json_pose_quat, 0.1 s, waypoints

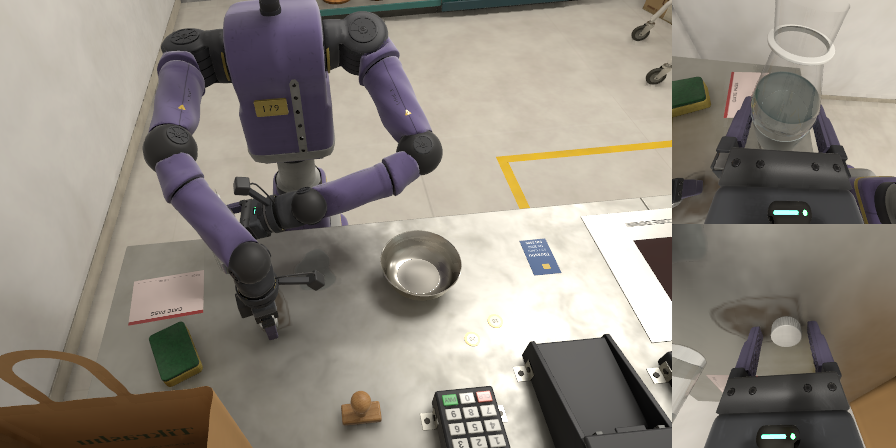R 447 -59 16, 0 0 -100, 97 25 0, 52. L 302 -136 116, -6 -96 -26, -100 6 1, 64. Camera 869 67 766, -64 2 -76, 8 100 -5
{"right": {"position": [0.447, -0.059, 0.016], "rotation": [0.000, -0.614, -0.789, 0.001], "gripper": 0.052}, "left": {"position": [0.302, -0.136, 0.116], "rotation": [0.445, 0.545, -0.576, 0.416], "gripper": 0.064}}

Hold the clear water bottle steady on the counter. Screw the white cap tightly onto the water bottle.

{"right": {"position": [0.448, -0.058, 0.015], "rotation": [-0.002, -0.611, -0.792, -0.001], "gripper": 0.044}, "left": {"position": [0.302, -0.137, 0.116], "rotation": [0.445, 0.545, -0.577, 0.416], "gripper": 0.060}}
